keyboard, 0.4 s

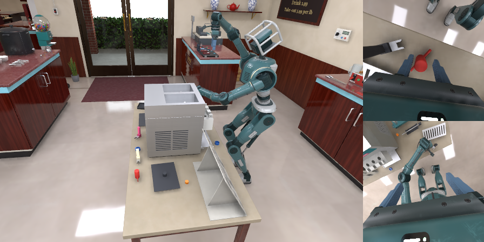R 257 333 1668, 0 100 0, 5 0 100, 110. L 211 909 1713, 21 98 4, 26 -1 -97, 50. Base. Camera 944, 2 52 86, 100 -3 0

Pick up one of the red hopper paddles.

L> x39
